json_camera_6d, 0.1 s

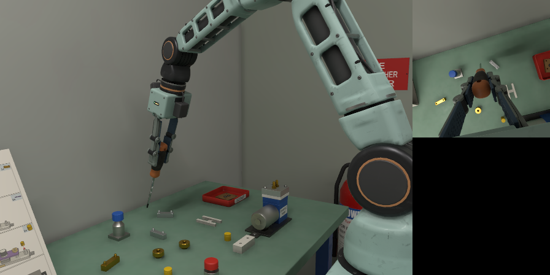R -125 49 979, -22 91 34, 61 -14 78, 31. Base. Camera 402, -2 -99 -16
{"arm": {"position": [-0.125, 0.049, 0.979], "rotation": [-0.763, -0.378, 0.524, 0.608, -0.145, 0.780], "gripper": 0.031}, "base": [0.000, 0.000, 0.000]}

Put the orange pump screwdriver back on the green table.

{"arm": {"position": [-0.132, 0.077, 0.981], "rotation": [-0.773, -0.387, 0.503, 0.590, -0.147, 0.794], "gripper": 0.026}, "base": [0.000, 0.000, 0.000]}
